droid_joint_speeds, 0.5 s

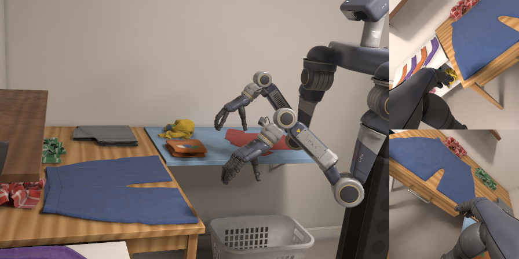R joints 92 24 -57 129 40 -102 -9, 354 -340 1026, 0 0 -100, 100 0 0, 96, tips 15 -12 123, 21 106 124, 4 106 125, -13 107 122, -28 104 102. L joints -17 18 -8 111 -13 -94 21, 460 74 976, 0 0 -100, -100 0 0, 96, tips 15 12 123, 21 -106 124, 4 -106 125, -13 -107 122, -28 -104 102. Torso joints 654. Base. Camera 980 1295 1493, -26 -93 -27, -96 25 9

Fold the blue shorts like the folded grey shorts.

[0.01, -0.01, 0.00, 0.02, 0.00, -0.01, 0.00, 0.00, 0.000, 0.000, 0.000, 0.000, 0.000, 0.000, 0.000, 0.000, 0.000, 0.000, 0.000, 0.000, 0.000, 0.000, 0.000, 0.00, -0.01, 0.00, 0.01, 0.00, 0.00, 0.00, 0.00, 0.000, 0.000, 0.000, 0.000, 0.000, 0.000, 0.000, 0.000, 0.000, 0.000, 0.000, 0.000, 0.000, 0.000, 0.000, 0.000, 0.165, -0.103, 0.007]
